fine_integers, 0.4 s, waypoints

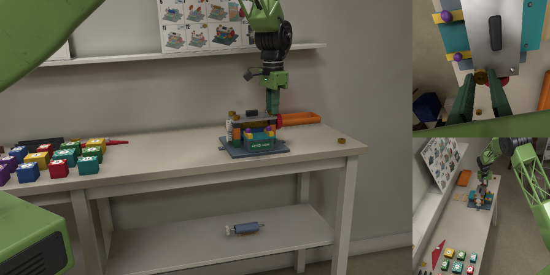R 941 -116 114, 0 0 -100, 65 76 0, 23. Base. Camera -22 -498 382, 79 53 -32, 54 -84 -5
94102,-11589,11369,-10805,-29452,23,2314,0,0,0

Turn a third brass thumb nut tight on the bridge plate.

94001,-11578,11360,-14027,-28061,13,27,-8,6,-3
